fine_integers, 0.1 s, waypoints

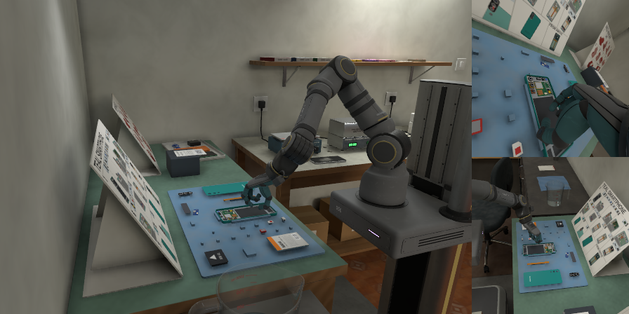R 458 -39 35, 0 0 -100, 58 -81 0, 8, tips 15 25 90, 15 54 92, 5 37 62. Base. Camera 804 749 452, -32 -90 -30, -94 33 1
45824,-3940,3549,-29879,-9632,-52,783,1468,2491,9040,1471,5390,9156,527,3678,6218,0,0,0

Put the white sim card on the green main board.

43467,-313,2981,-31664,-820,-14,795,1470,2465,9051,1446,5345,9158,521,3612,6137,25,-20,9
